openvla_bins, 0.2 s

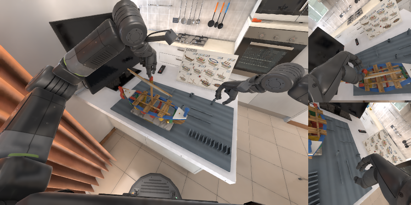R 343 -13 521, 0 68 73, -27 -71 66, 23, tips 15 28 124, 23 66 125, 6 67 126, -10 40 66, -22 39 59. L -16 -133 463, 2 67 74, -25 72 -65, 14, tips 15 -32 124, 24 -63 125, 6 -61 125, -10 -40 66, -21 -39 60. Base. Head 3 47. Camera 1486, 0 -68 -73

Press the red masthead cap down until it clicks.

128 128 128 128 128 128 63 128 128 128 128 128 128 128 128 128 128 128 128 128 128 128 128 128 128 126 127 129 18 128 126 128 128 130 128 128 130 128 128 128 128 128 128 128 128 128 128 128 128
